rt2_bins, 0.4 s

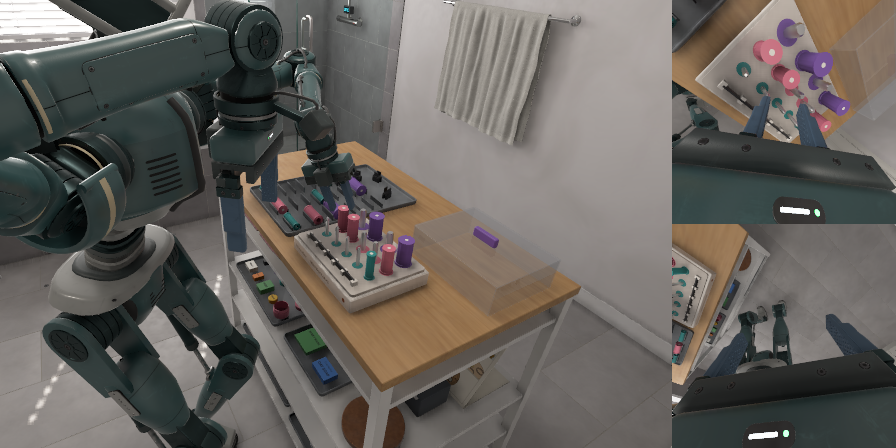R 349 -227 379, 0 0 -100, 0 -100 0, 110. L 397 213 158, 35 5 -94, 92 -19 33, 38. Base. Camera 518 -667 662, -12 84 -53, 98 18 5

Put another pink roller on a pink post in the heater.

0 128 128 128 128 128 128 0 99 175 114 79 137 162 166 128 128 128
